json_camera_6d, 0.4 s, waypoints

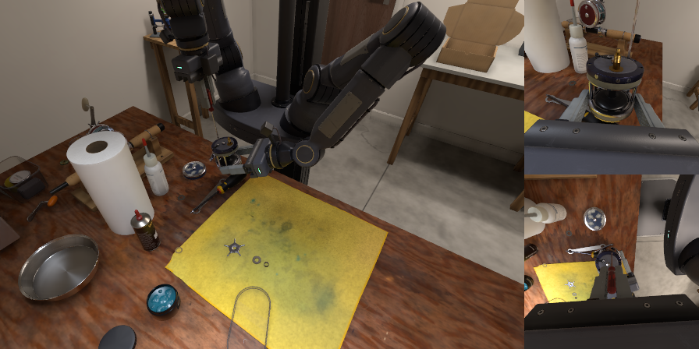R -132 -179 709, 11 74 67, 52 -61 59, 11. L -88 -38 800, -90 8 42, 27 -66 70, 69. Base. Camera 594, 0 -73 -69
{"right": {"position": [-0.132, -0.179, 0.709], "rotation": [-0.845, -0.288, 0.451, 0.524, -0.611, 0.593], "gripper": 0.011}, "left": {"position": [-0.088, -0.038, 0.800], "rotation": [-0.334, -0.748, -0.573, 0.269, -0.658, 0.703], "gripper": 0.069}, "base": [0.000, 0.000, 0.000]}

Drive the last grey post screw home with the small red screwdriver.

{"right": {"position": [-0.130, -0.179, 0.712], "rotation": [-0.508, -0.534, 0.676, 0.854, -0.411, 0.318], "gripper": 0.000}, "left": {"position": [-0.088, -0.039, 0.798], "rotation": [-0.324, -0.748, -0.580, 0.269, -0.660, 0.701], "gripper": 0.059}, "base": [0.000, 0.000, 0.000]}
